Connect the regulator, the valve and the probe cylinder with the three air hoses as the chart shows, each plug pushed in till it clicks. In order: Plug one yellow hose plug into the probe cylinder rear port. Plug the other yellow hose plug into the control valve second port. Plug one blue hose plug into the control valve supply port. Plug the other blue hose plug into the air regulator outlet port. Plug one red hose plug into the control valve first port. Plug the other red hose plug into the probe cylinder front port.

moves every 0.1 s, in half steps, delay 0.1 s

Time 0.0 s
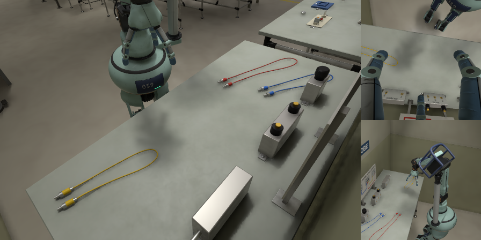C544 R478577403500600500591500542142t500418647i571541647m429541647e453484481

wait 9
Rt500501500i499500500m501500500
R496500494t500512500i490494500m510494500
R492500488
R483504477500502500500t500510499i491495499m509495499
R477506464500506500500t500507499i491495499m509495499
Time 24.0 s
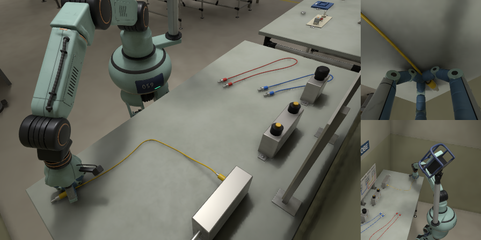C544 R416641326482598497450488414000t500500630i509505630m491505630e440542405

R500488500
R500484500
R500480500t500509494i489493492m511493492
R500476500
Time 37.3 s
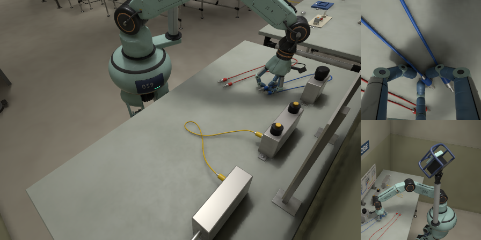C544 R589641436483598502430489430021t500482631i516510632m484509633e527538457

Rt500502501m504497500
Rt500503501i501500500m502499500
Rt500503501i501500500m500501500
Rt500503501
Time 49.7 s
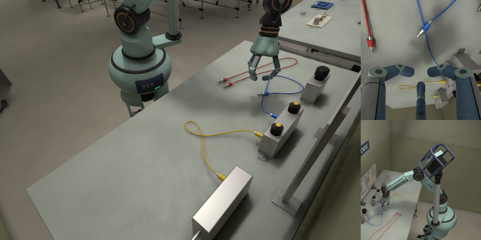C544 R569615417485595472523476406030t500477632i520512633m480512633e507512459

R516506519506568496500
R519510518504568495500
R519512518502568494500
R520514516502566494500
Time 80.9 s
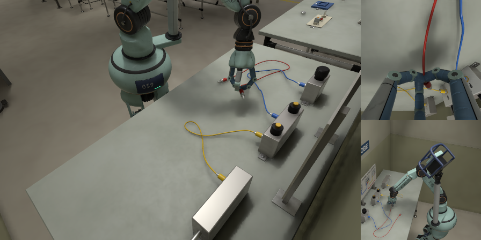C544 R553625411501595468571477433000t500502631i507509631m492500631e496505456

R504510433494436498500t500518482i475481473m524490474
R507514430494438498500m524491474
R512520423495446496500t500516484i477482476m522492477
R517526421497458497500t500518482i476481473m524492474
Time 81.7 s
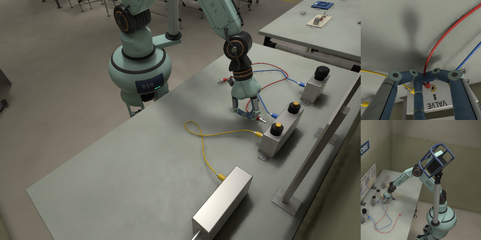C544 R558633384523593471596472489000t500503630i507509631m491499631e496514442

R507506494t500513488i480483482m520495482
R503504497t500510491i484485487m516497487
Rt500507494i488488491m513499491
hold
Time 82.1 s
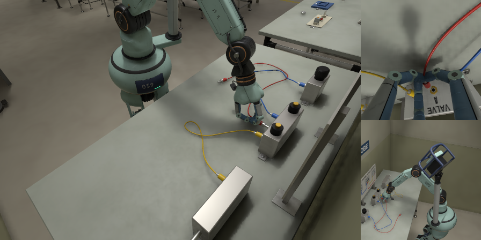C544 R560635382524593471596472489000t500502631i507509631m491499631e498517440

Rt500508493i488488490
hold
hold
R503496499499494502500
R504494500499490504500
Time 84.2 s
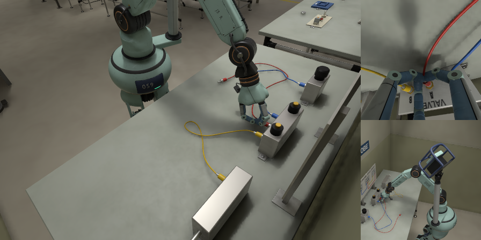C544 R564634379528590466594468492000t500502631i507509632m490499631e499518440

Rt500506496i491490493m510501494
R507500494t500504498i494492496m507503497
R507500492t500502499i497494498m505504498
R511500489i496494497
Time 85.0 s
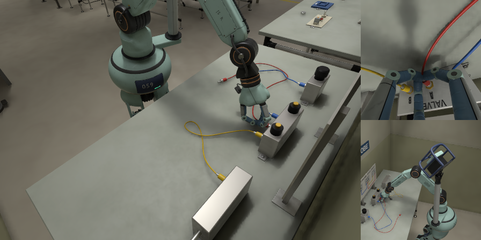C544 R565634378528590466594468492000t500498632i508506632m488500632e499519439

Ri494495495m508502496
R510498491t500508497i493495495m509502496
R506498496t500508496i492494494m510502495
R502500501
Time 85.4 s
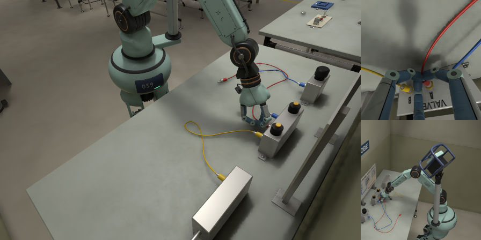C544 R565634378528590466594468492000t500499632i508506632m489499632e499518439

R499500502
R499500502t500506497i494494496m508502497
Rt500504498i496495497m506503498
hold
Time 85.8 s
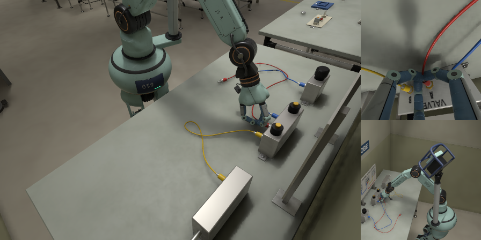C544 R564634378528590466594467492000t500500632i508508633m489500632e499518439

hold
R506500496
R509498493
R512496490
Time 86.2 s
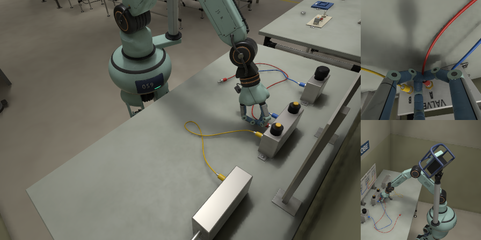C544 R565634378528590466594468492000t500499633i508507633m488500632e499518439

R516498487
R519498484
R520498482
R516500487
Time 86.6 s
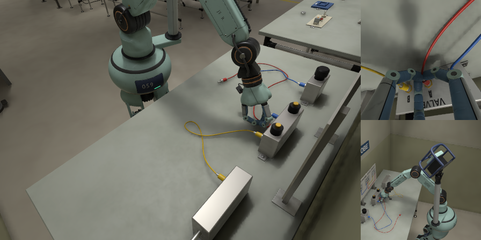C544 R566634377527590466594468492000t500498632i508506633m488500632e500519439

hold
R510500491
R503500497
R499500502
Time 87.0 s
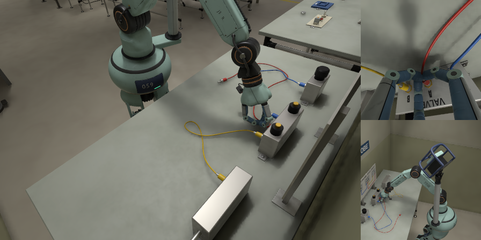C544 R566634377528590466594468492000t500499632i508506633m488500632e499519439

R497500503
hold
R499500502
hold
hold
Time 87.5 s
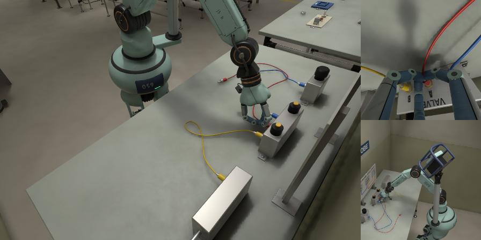C544 R565634378528590466594467492000t500500633i508508633m488501632e499518439

hold
Rt500498498i498496497m503502498
Rt500489500i503499498m499504499
Rt500484500i506501499m497508500
Rt500485501i507501500
Rt500488501
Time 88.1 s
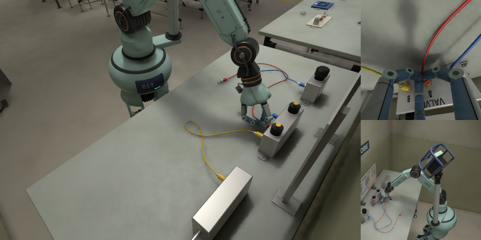C544 R566634377528590466594467492007t500492632i511508632m487503631e499518439

Rt500496500i504500501m499505502
Rt500500499i501500500m499504501
Rt500499500i502502500m497506501
R499500502m496506501
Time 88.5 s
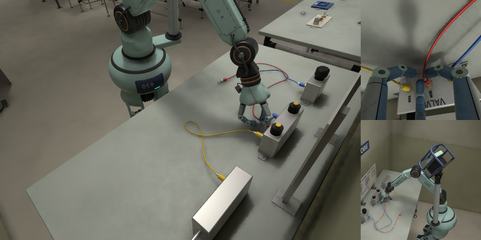C544 R565634378528590466594468492019t500482632i516509632m484507632e499518440

R499498504t500496500i504503500m494508501
R495492507m495507501
R492484510t500497500m496506501
R488480515
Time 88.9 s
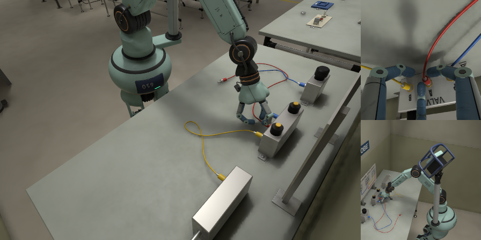C544 R564633379528590466594468492030t500478632i519511632m479514633e498517440

R485476522m501498500
R481470546501510503500m502496500
R477464573503524503500
R479470584505540504500
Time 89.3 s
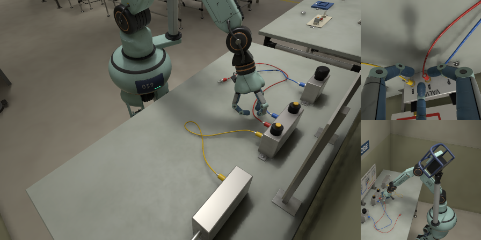C544 R560625389524590464593468484030t500477633i520511633m480512633e494508448

R483480581507554505500
R487490576507562505500
R490494573507562503500
R491496571507564503500
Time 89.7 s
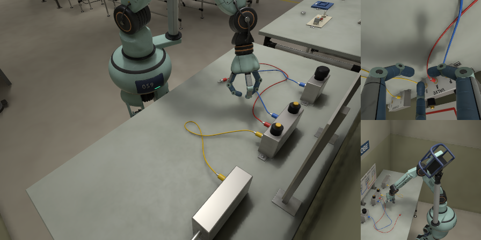C544 R556622406506592462579472445030t500477633i520512633m480511633e495504457

R491498569510566502500
R492502567511566500500
R493504566509564499500
R493506564509564499500
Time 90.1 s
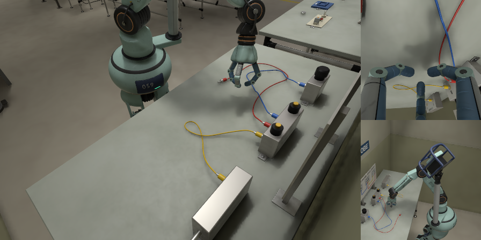C544 R554622419491595469548476415030t500477633i520512633m480511633e498505460

R494506562510564497500
R492508561510564497500
R492510561508564496500
R492512561507564494500
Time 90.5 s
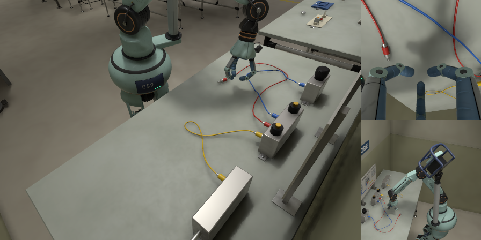C544 R552624435480597483495482402030t500477633i520512633m480511633e502506463

R492514561507564494500
R492518561505560493500
R492522557505554493500
R493526548504544495500
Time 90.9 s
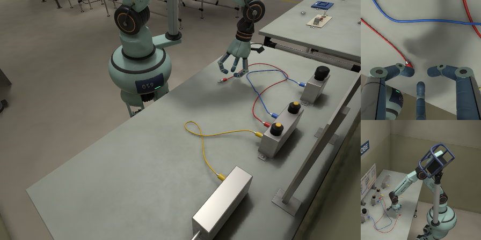C544 R550628449480598496451486414030t500477633i520512633m480511633e502505465

R496528539503530497500
R497524525501516496500
R498518510
R499510502
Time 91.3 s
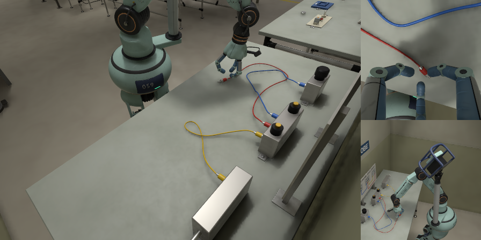C544 R549633455482598499439488422030t500477633i520512633m480511633e504506466

R500504500
hold
hold
R497506501
R496514500500498500500
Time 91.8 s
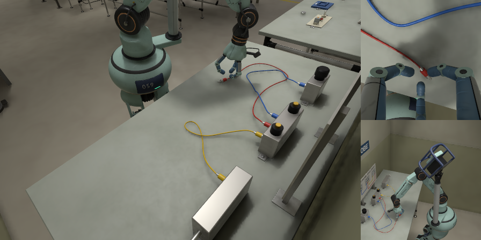C544 R549634455482598499439488422030t500477633i520512633m480511633e504507465

R496518500
R495520502500498500500
R497520501
R500518500
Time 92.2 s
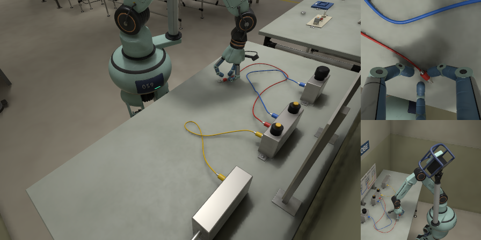C544 R548639455482598499440488421030t500477633i520512633m480511633e506509465

R500516500
R500514500
hold
hold
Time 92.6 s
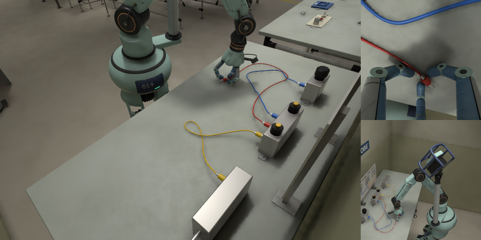C544 R548641455482598499440489421029t500478631i520512632m480511633e508510464

Rt500503501i496498500m505497499
hold
R498504499i496498500
Rt500502501i496497500m504498500
Rt500502501i496497500m504498500
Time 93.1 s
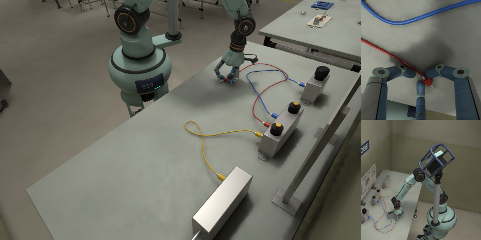C544 R548641455483598499440489421020t500481631i516509632m485509632e508510464

Rt500502501
Rt500503501i500500501m500501500
Rt500503501i501501500m499501500
Rt500503501
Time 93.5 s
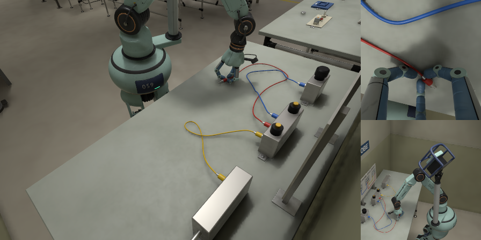C544 R548641455483598499440489421015t500485631i513507632m486508633e508510464

Rt500503501
Rt500503501
Rt500503501
Rt500503501
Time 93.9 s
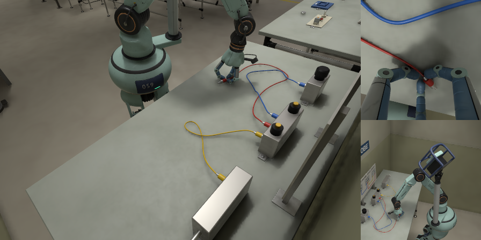C544 R548641455482598499440489421013t500489632i514508632m486508633e508510464

Rt500503501
Rt500503501
Rt500504501
Rt500504501
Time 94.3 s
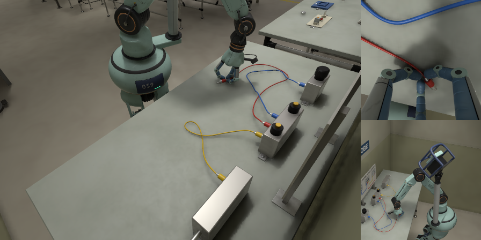C544 R548641455482598499440489421010t500493632i514508632m486508633e508510464

Rt500504501
hold
Rt500507494i489493493m512493492
Rt500514487i479487483m522487482
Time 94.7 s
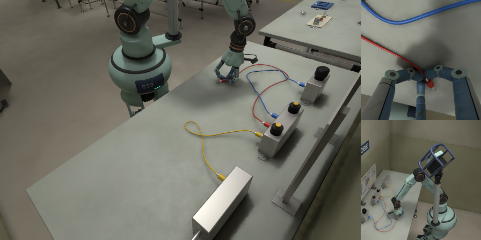C544 R548641455482598499440489421007t500498633i514509632m486508632e508510464

R500502500t500519481i474484474m526485474
Rm523487477
Ri476484476
R500498500t500518484
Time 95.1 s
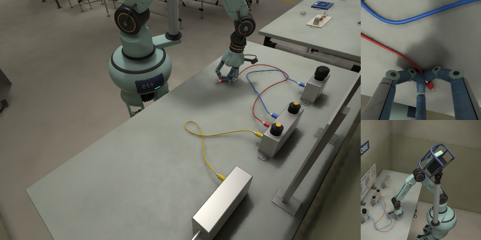C544 R548641455482598499440488421000t500500630i510508630m492505630e508510464

R500492500
R500486500t500518483
R500484500m523486476
R500482500t500518483
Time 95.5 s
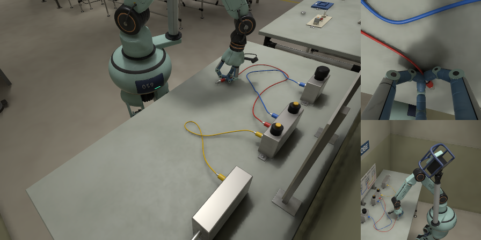C544 R548639455482598499440488421000t500500630i510508630m492505630e506509465

R500478500t500516486i479486481m520488481
R500476500t500513490i483488486m516490486
R500478500t500510493i487490490m512493490
R500484500t500509493i488491491m511493491
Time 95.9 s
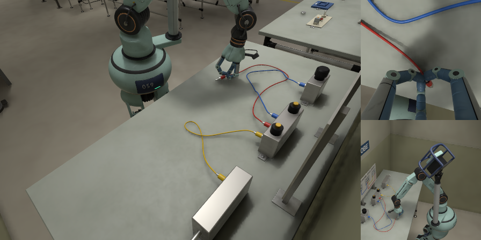C544 R548635455482598499440489421000t500500631i510508631m492505631e504506466

Rm511493491
hold
hold
R500490500
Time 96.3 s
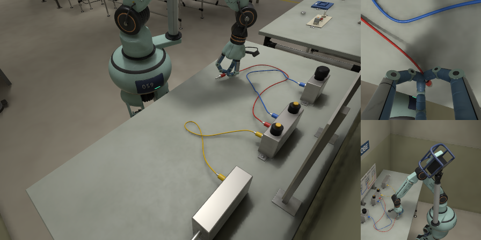C544 R548633455482598499440489421000t500499632i510508632m492505631e503506466

R497476497
R493458485500496500500
R486446469501488503500
R477442449500476504500
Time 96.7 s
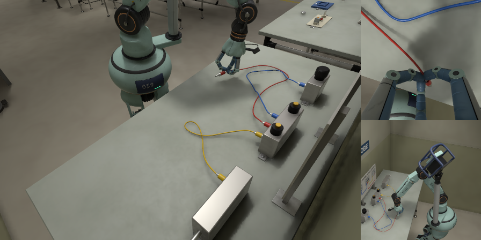C544 R547626453482598499442489419000t500499632i510508632m492505631e498502466

R468444432499466504500t500511492i486490489m513492490
R465452423496460505500
R462460420495458507500t500513490i484488486m515491487
R462470418498456506500t500515487i481487482m518489483
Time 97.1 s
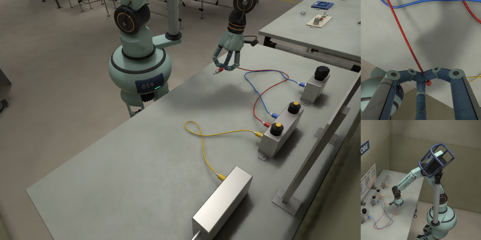C544 R540615438480598493466486407000t500500632i510508632m492505631e489497464

R461476415496454505500t500517485i479485479m520488480
R459482414494452504500t500519483i477484476m522487477
R459484414493452506500t500520480i475483472m524486473
R459486414494452504500i475483473
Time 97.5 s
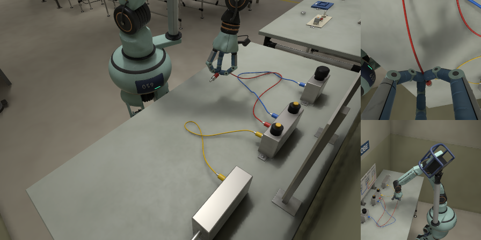C544 R531610419482597483501483401000t500500632i509508632m492506631e482495461

R459490414494452504500m524485474
R460494413494452504500
R460496413493452502500t500520481
R462498413493454502500
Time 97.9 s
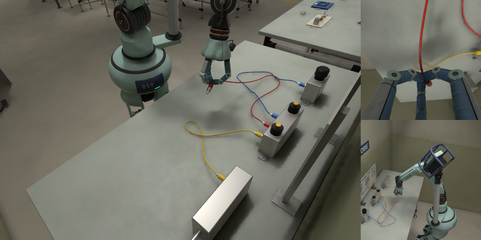C544 R522608399487596474536480409000t500500631i509509631m492506631e477494458

R462498413493454502500
R463502411494454500500
R461504411494454500500
R461506411494456500500
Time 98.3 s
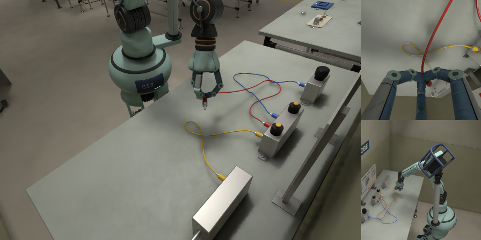C544 R514608380497594467565477428000t500501631i509509631m492506631e473496453

R461508409492456499500
R462512407493456497500
R461514409494458498500
R462518407494460498500
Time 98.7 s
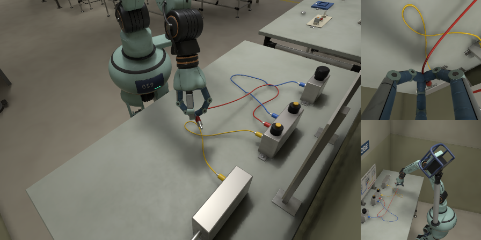C544 R506610360510593464585473454000t500501631i509509631m492506631e470500443

R465522406494460498500
R467526406494464498500
R469530405495466496500
R471536406497472497500
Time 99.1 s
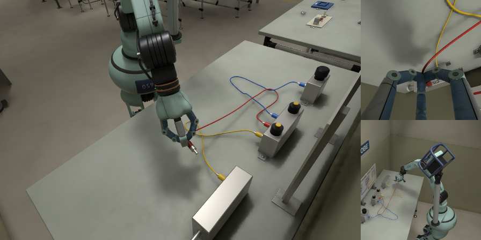C544 R498615339521592466594471480000t500501631i509509631m492506631e466511428

R474542409496478499500
R483550415496486499500
R491556426
R499554446
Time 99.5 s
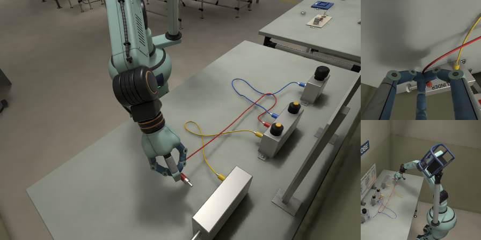C544 R493625319527591468595470494000t500501631i508509631m492506631e464528413

R505548463
R507532481
R505520491t500517484i479483478m521487479
R503510497t500514488i483485484m517489484
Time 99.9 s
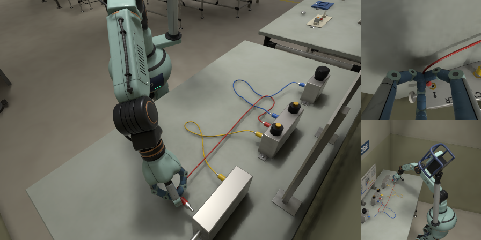C544 R494634312527591468595470494000t500501631i508509631m492506631e464537408

Rt500511492i487488489m513491489
R500502500t500510493i488489490m512492491
Rt500509493i489489490m511493491
Rt500509493i489490491m511494492
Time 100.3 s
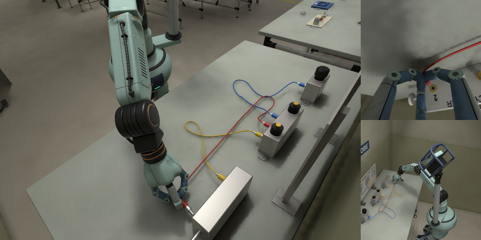C544 R494635312527591467595470494000t500500633i509509633m491505632e464537408

Rt500507495i493492494m507495495
Rt500504497i496494496m504498497
Rt500504497i496494496
hold
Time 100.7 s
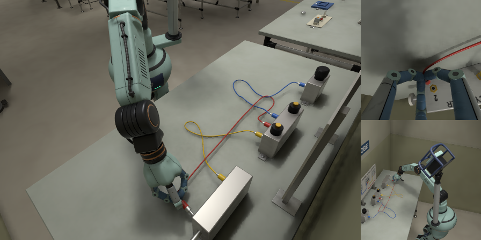C544 R494635312527591467595470494000t500499633i509509633m491506632e464537408

Ri496494496m504497497
hold
R493502508
R479506522
